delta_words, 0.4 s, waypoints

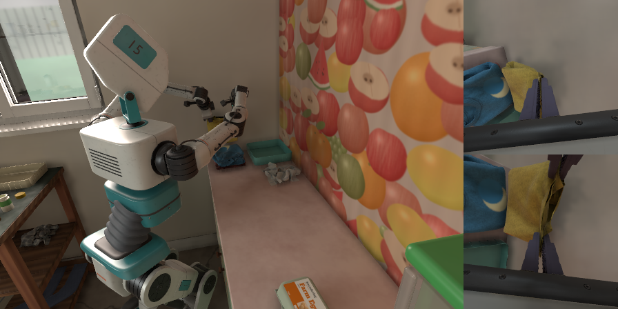R -32 468 1478, -21 71 68, -15 -71 69, 7. L -155 456 1452, 5 69 72, -15 -71 69, 5. Base. Camera 701, -3 43 90, 100 8 0

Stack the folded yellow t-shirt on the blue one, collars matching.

R right 29 down 89 near 113 tipnear 1 open 1 L right 32 down 97 near 124 tipnear 1 close 5 B500500500
